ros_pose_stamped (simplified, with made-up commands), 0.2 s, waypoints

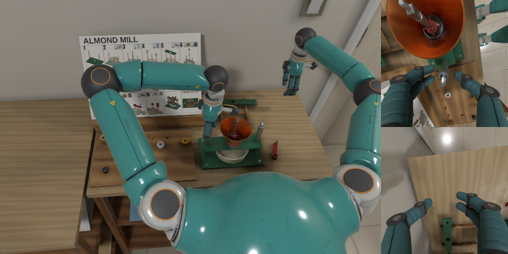R 644 -292 97, 0 0 -100, -100 7 0, 46, tips 0 -32 146, 12 31 147, -12 30 147. L 404 71 148, 4 0 -100, -94 35 -4, 38, tips 0 28 146, 12 -27 147, -12 -27 147. Base. Camera -191 207 890, 63 -8 -77, -9 -100 2
right_pose: {position: {x: 0.6444, y: -0.2923, z: 0.0973}, orientation: {x: 0.684, y: -0.730, z: -0.002, w: 0.000}}
right_gripper: {position: 0.0458}
right_thumb: {thumb_x: 0.0000, thumb_y: -0.0324, thumb_z: 0.1456}
right_index: {index_x: 0.0115, index_y: 0.0306, index_z: 0.1468}
right_middle: {middle_x: -0.0115, middle_y: 0.0305, middle_z: 0.1468}
left_pose: {position: {x: 0.4042, y: 0.0710, z: 0.1481}, orientation: {x: -0.571, y: 0.821, z: -0.013, w: 0.018}}
left_gripper: {position: 0.0385}
left_thumb: {thumb_x: 0.0000, thumb_y: 0.0285, thumb_z: 0.1459}
left_index: {index_x: 0.0115, index_y: -0.0274, index_z: 0.1466}
left_middle: {middle_x: -0.0115, middle_y: -0.0268, middle_z: 0.1470}
base: {forward: 0.0000, left: 0.0000, turn_left: 0.000}

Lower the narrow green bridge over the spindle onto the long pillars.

right_pose: {position: {x: 0.6444, y: -0.2924, z: 0.0972}, orientation: {x: 0.683, y: -0.730, z: -0.002, w: 0.000}}
right_gripper: {position: 0.0463}
right_thumb: {thumb_x: 0.0000, thumb_y: -0.0330, thumb_z: 0.1452}
right_index: {index_x: 0.0115, index_y: 0.0311, index_z: 0.1470}
right_middle: {middle_x: -0.0115, middle_y: 0.0308, middle_z: 0.1469}
left_pose: {position: {x: 0.4041, y: 0.0709, z: 0.1482}, orientation: {x: -0.571, y: 0.821, z: -0.013, w: 0.018}}
left_gripper: {position: 0.0430}
left_thumb: {thumb_x: 0.0000, thumb_y: 0.0306, thumb_z: 0.1458}
left_index: {index_x: 0.0115, index_y: -0.0289, index_z: 0.1466}
left_middle: {middle_x: -0.0115, middle_y: -0.0296, middle_z: 0.1470}
base: {forward: 0.0001, left: -0.0001, turn_left: 0.000}
